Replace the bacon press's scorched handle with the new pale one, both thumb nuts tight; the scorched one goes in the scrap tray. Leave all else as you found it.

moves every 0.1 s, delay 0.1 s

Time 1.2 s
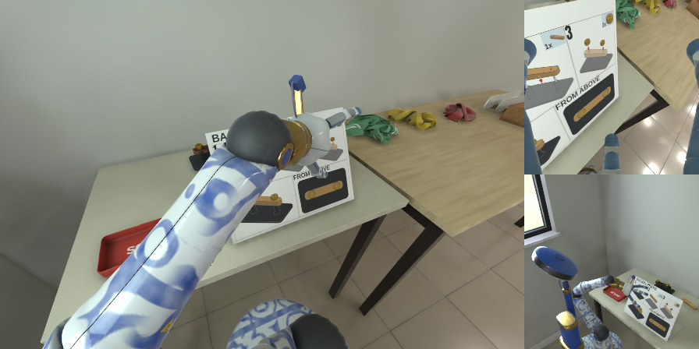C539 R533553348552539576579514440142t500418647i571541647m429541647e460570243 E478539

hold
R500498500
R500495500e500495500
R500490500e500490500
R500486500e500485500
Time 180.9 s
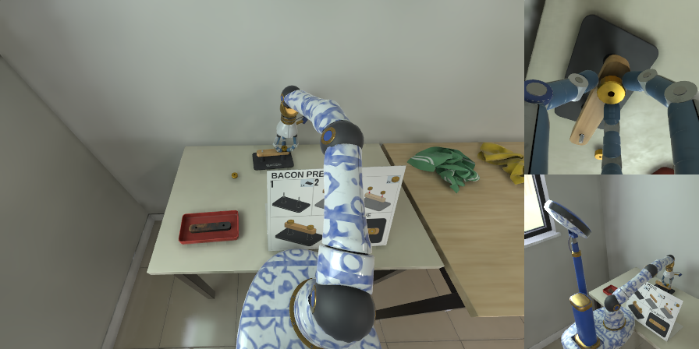C552 R527662418500600500502500400029t500477647i518510646m480512646e547582341 E499552

R500500500499536500500t500511495i487493493m514492493
R500500500499547500500t500508496i490495495m510494495
R500499500499553500500t500508496i489494494m510493494
R500499500500555500500t500509496i488494494m511492494
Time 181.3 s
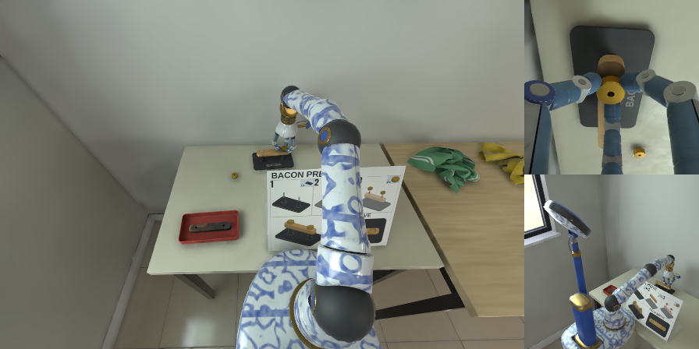C552 R527662418500600500455500410022t500480645i516509645m484510645e545581341 E499552

R500499500500555500500
R500499500500554500500
R501500500499554500500
R501500499499554501500
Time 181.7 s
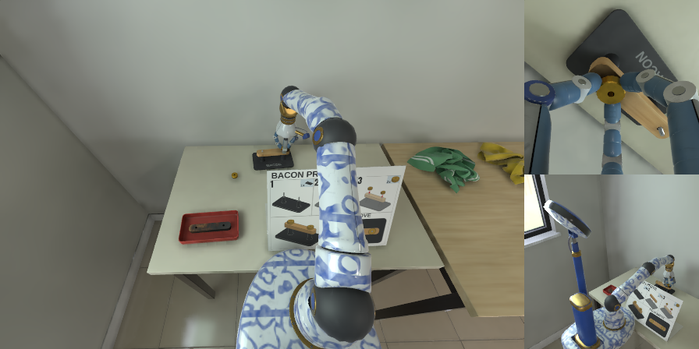C552 R527662418500600500405500470022t500480645i516508645m484510645e541579340 E499552

R501500499500554500500e496497499
R501500499500554500500
R500500499499554500500
R500500500499554500500
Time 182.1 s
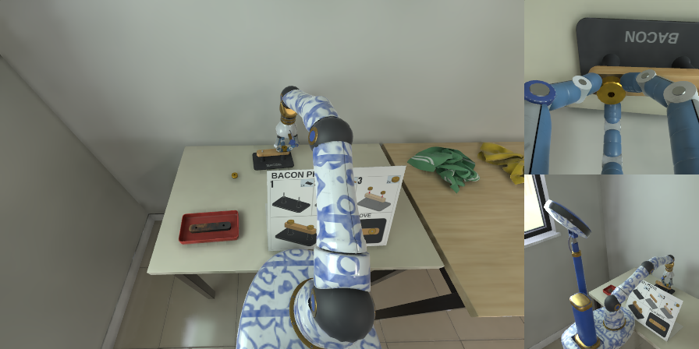C552 R527662418500600501411500546022t500481645i516509645m484511645e539578340 E499552

R501500499499554500500
R501500499500555500500
R501500499500555500500t500508497i487494494m510490494
R500500499499554501500
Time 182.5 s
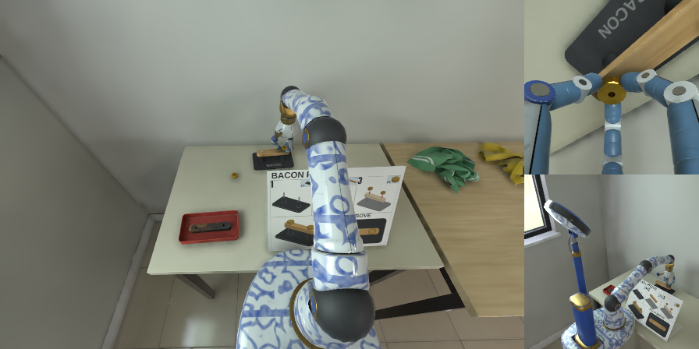C552 R527662418500600500481500598022t500481645i517509645m484511645e534578339 E499552

R500500499499554501500
R501500499499555500500
R501500499499555500500
R501500499500554500500
